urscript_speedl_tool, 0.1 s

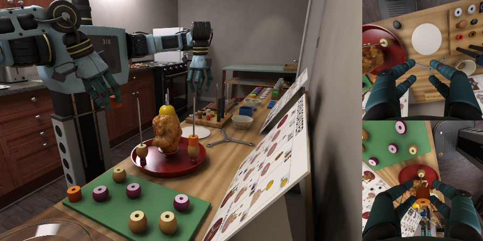R -206 146 580, 27 93 23, -68 1 73, 35, tips 18 -25 131, 19 26 131, -19 22 132, -19 -21 132. L 76 176 870, 0 100 0, 65 0 76, 27, tips 18 21 131, 19 -22 131, -19 -21 131, -19 21 131. Base. Camera 1197, -1 34 94, 100 2 0

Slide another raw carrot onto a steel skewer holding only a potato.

speedl(in_tool([-0.149, -0.018, 0.025, 0.00, 0.00, 0.00]), a=5) # right
rq_move(175) # right
set_thumb([0.000, 0.000, 0.000]) # right
set_index([0.000, 0.000, 0.000]) # right
set_middle([0.000, 0.000, 0.000]) # right
set_ring([0.000, 0.000, 0.000]) # right
speedl(in_tool([0.000, 0.000, 0.000, 0.00, 0.00, 0.00]), a=5) # left
rq_move(195) # left
set_thumb([0.000, 0.000, 0.000]) # left
set_index([0.000, 0.000, 0.000]) # left
set_middle([0.000, 0.000, 0.000]) # left
set_ring([0.000, 0.000, 0.000]) # left
set_base([0.000, 0.000, 0.00])
